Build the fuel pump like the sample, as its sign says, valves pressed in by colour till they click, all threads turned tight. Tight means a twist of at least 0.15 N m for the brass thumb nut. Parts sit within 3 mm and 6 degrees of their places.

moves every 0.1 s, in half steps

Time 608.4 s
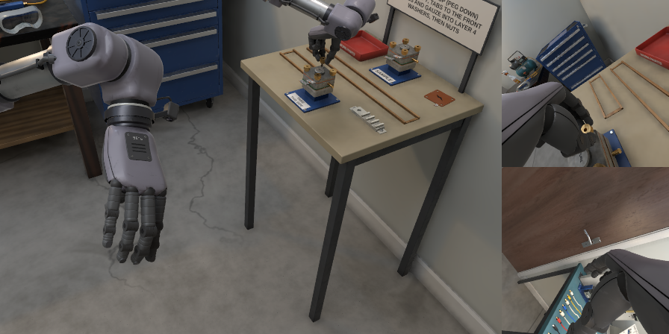C542 R456631356464587466556490418096t515488623i526605624m505606625r484606622l460602603e378603402 L555676563499600501556502417011t515466624i521441625m505440625r488457556l472460550e492605552

L498502502
hold
L498502498
L500502498
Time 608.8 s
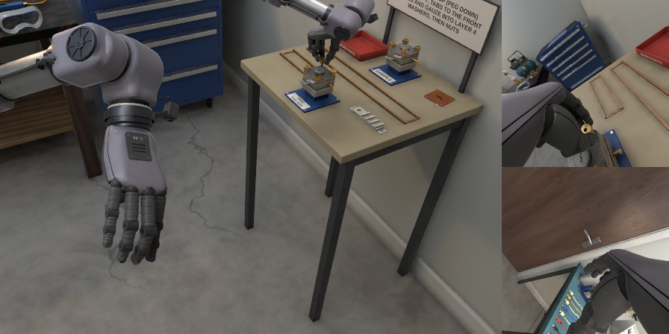C542 R456631356464587466556490418096t515488623i526605624m505606625r484606622l460602603e378603402 L555676563499600501556502417011t515466624i521441625m505440625r488457556l472460550e492605552

L500504498
hold
L502502500
hold
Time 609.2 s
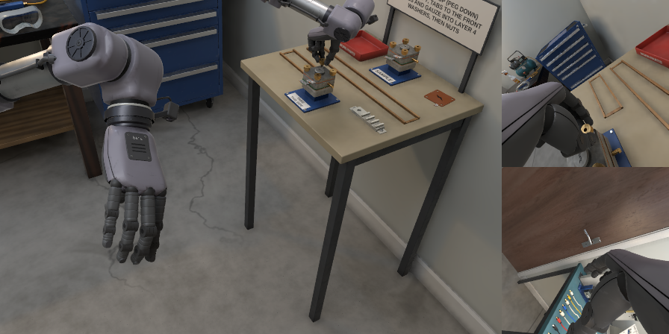C542 R456631356464587466556490418096t515488623i526605624m505606625r484606622l460602603e378603402 L555677563499600501556502417011t515466624i521441625m505440625r488457556l472460550e492605552

hold
hold
L500502500
L500504500
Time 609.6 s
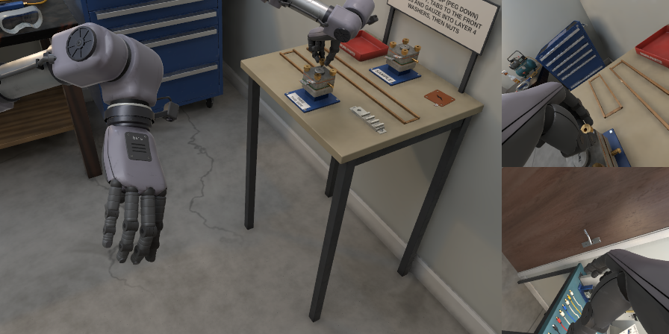C542 R456631356464587466556490418096t515488623i526605624m505606625r484606622l460602603e378603402 L555677563499600501556502417011t515466624i521441625m505440625r488457556l472460550e492605552

L500504500
L500504500500502500500
L500502500498516498500
L500500500498536498500
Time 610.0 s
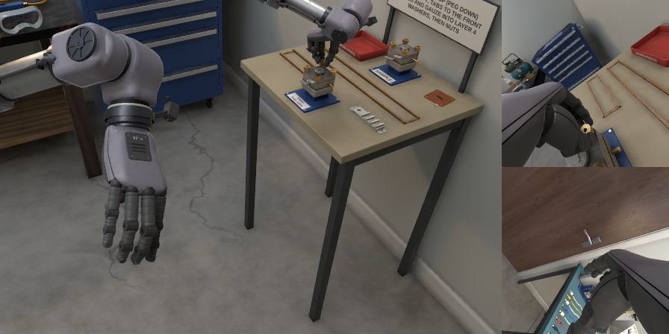C542 R456631356464587466556490418096t515488623i526605624m505606625r484606622l460602603e378603402 L555678563500600500549501413011t515466624i521442625m505440625r488457556l472460550e491605552

L500500500498570498500
L500502498498598498500
L498500498500614500500
L498500500500618500500
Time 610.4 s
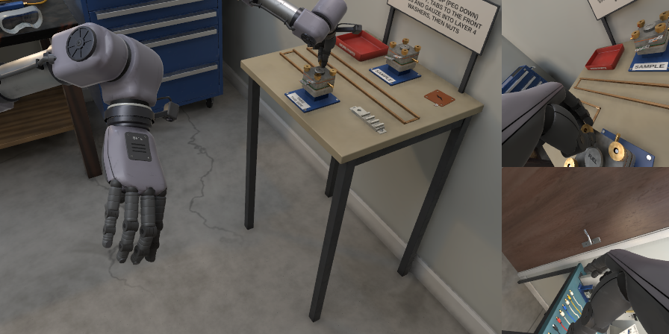C542 R456631356464587466556490418096t515488623i526605624m505606625r484606622l460602603e378603402 L555678562499600500480500402011t515467624i521442625m505440625r488457556l472460550e477605558

L496500500500620498500
L496500500500620498500
L496500500500618500500
L496500502498620500500
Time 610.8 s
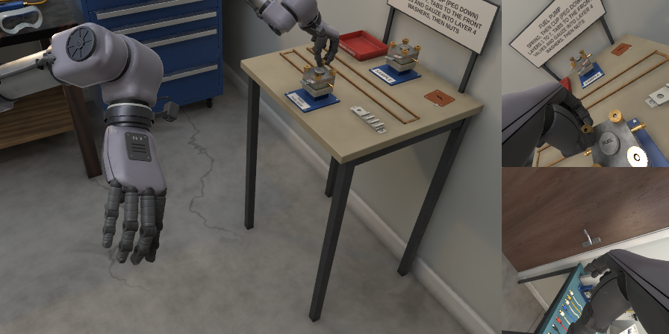C542 R456631356464587466556490418096t515488623i526605624m505606625r484606622l460602603e378603401 L554678562500600501412500452011t516467624i521442625m505440625r488457556l472460550e464596574

L496500502498618500500
L496500502498610500500
L498500504498590500500
L498500504498564498500t499485495
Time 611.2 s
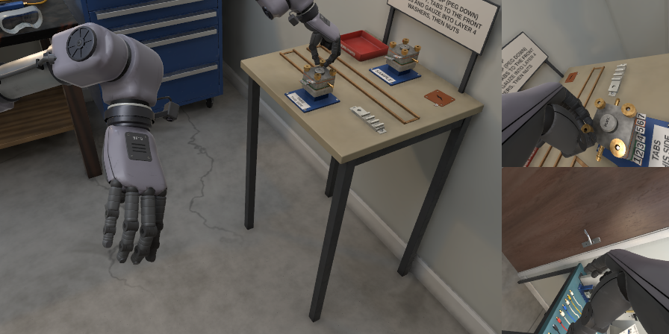C542 R456631356464587466556490418096t515488623i526605624m505606625r484606622l460602603e378603401 L554678562500600500402500522011t516467624i521442625m505440625r488457556l472460550e467583587

L500500504498552500500
L500500506500550502500
L500500506500548502500
L500500506500546500500
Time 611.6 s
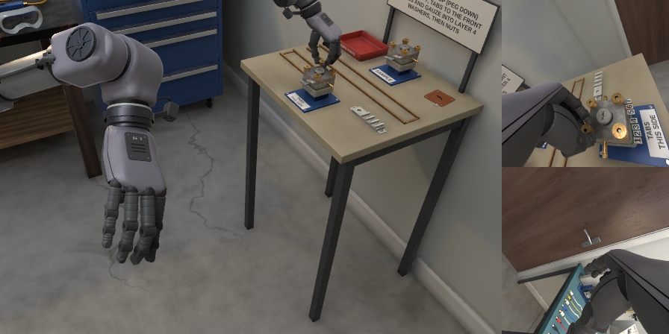C542 R456631356464587466556490418096t515488623i526605624m505606625r484606622l460602603e378603402 L553678562500600500416500555011t515467624i521442625m505440625r488457556l472460550e474577592

L500500506500546500500
L500500504500544502500
L500500504500544502500
L502500504500548502500
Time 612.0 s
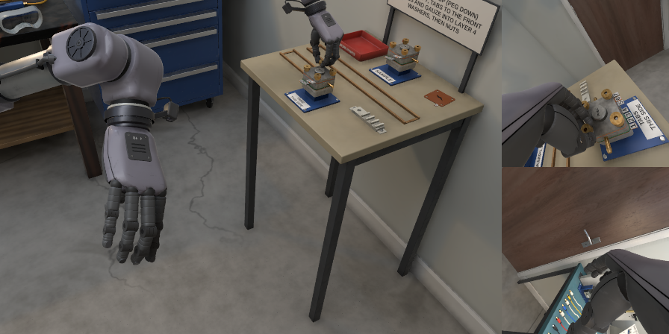C542 R456631356464587465556490418096t515488623i526605624m505606625r484606622l460602603e378603402 L553678562501600500438501579011t515466624i521441625m505440625r488457556l472460550e485570595

L502500504500564502500
L502500504500586502500
L504500504500604502500
L504500504500612502500
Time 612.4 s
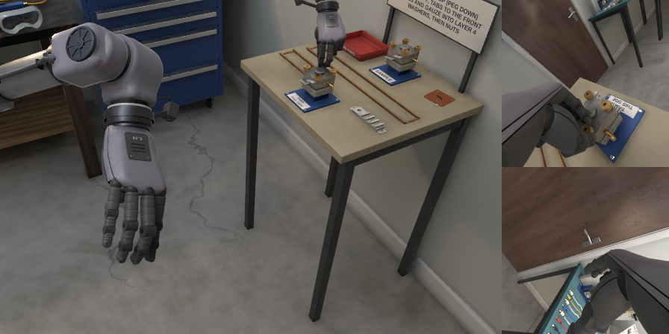C542 R456631356464587465556490418096t515488623i526605624m505606625r484606622l460602603e378603402 L553678562501600500498500600011t515466624i521441625m505440625r488457556l472460550e493575589

L504500504500616502500
L504500502502620502500
L504500502502622502500
L504500500502616502500
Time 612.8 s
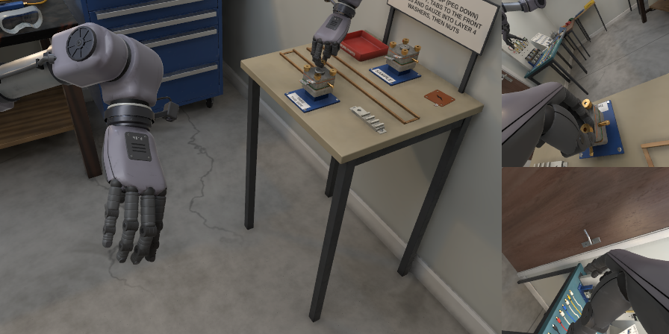C542 R456631356464587465556490418096t515488623i526605624m505606625r484606622l460602603e378604402 L553678563501600499567499574011t515466624i521441625m505440625r488457556l472460550e504588572

L504500498502620502500
L504500498504618502500
L504498496504592502500
L502498496502546502500
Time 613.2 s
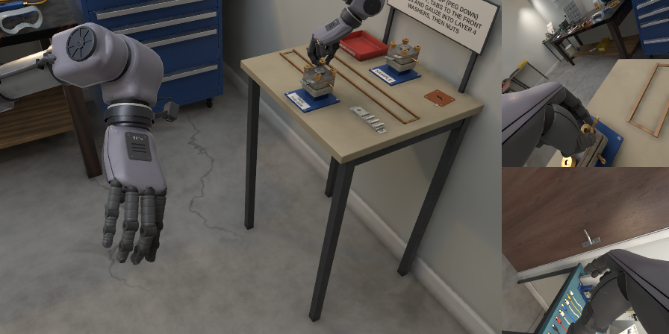C542 R456631356464587465556490418096t515488623i526605624m505606625r484606622l460602603e378604402 L554678563501600500600499500011t515466624i521441625m505440625r488457556l472460550e507596558

hold
L500500496502502502500
hold
hold
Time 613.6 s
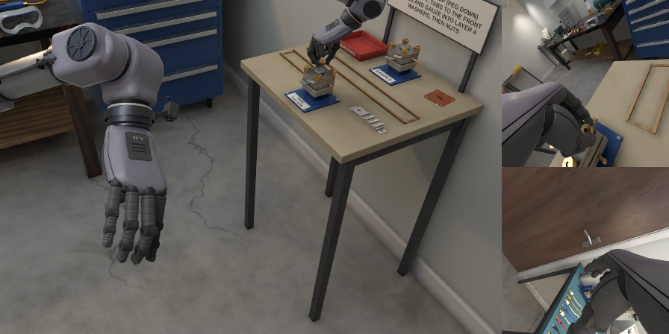C542 R456631356464587466556490418096t515488623i526605624m505606625r484606622l460602603e378603402 L554678563500600500600500497011t515466624i521441625m505440625r488457556l472460550e506597556

hold
L500498498500496500500t499493498i500504499m500505498
L500496498500494500500t500499500i500500501m500501500
L500496498500488500500t500501500i500499500m500499500
L500496498500476500500
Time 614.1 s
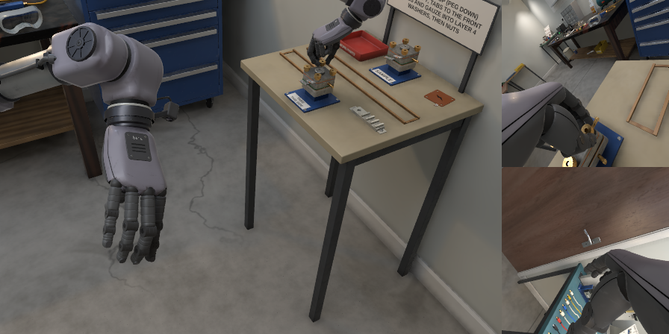C542 R456631356464587466556490418096t515488623i526605624m505606625r484606622l460602603e378603402 L554678563500600500600500500013t515468624i522441626m505439625r488457556l472460550e507596557

L500498498500442500500t500500499i500499499m500499499
L500498500500406500500t500501500i500499500m500499500
L500498502500384500500t500502500i500498500m500498500
L498498500498382500500
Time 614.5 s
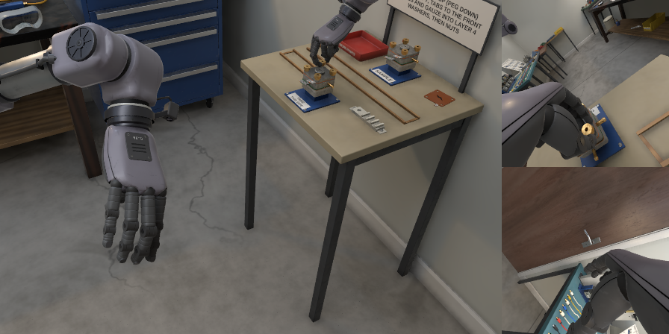C542 R456631356464587466556490418096t515488623i526605624m505606625r484606622l460602603e378603401 L554677563500600501582499557017t515469624i522438626m505437625r488457556l472460550e507590567

L498498498498380500500t500500499i500499499
L498498500498380500500t500499500r500500501l500500501
L498498500498380498500i500498500r500501503l500501503
L498498498498384498500
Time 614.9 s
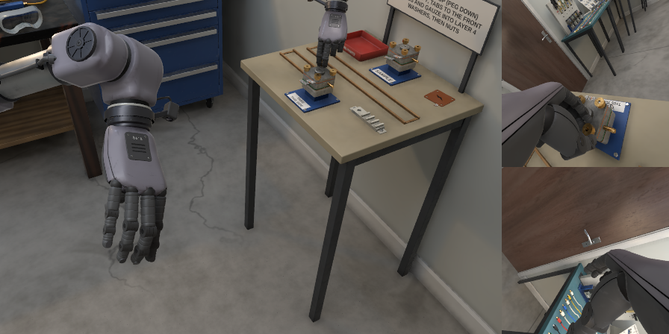C542 R456631356464587466556490418096t515488623i526605624m505606625r484606622l460602603e378603401 L554677563499600501521499598018t515470624i522437625m505436625r488457556l472460551e497579585

L498500498498398498500t500501500r500501503l500501503
L498502498498414498500r500501505l500501504
L498502500500422498500t500501500r500501505l500501504
L498500500500434498500m500499500r500501505l500501504
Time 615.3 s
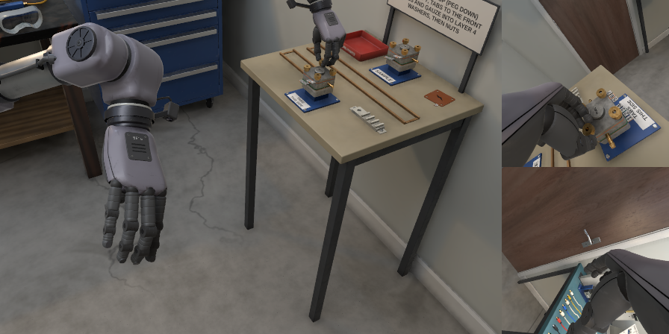C542 R456631356464587466556490418096t515488623i526605624m505606625r484606622l460602603e378603401 L553677563499600501446499584019t515470624i522436625m505436625r489459562l473462556e488569594

L500500498498448498500r500501503
L502500498500456498500
L500500498500456498500r500500501l500500501
L500500496500456498500r500500501
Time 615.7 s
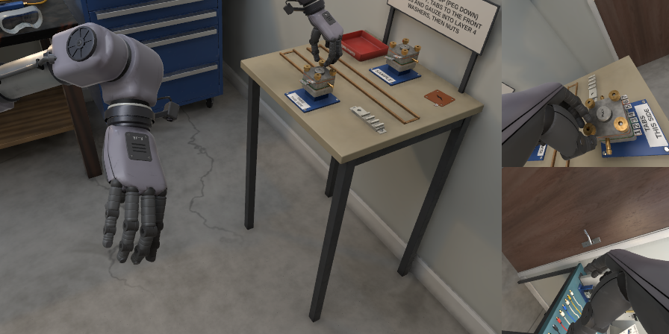C542 R456631356464587466556490418096t515488623i526605624m505606625r484606622l460602603e378603402 L554677563499600500423499563020t515471624i522436625m505435625r489460565l473462558e478573594

L500500498500454498500
L500500498502450498500
L500502498502448498500
L500502498500446498500
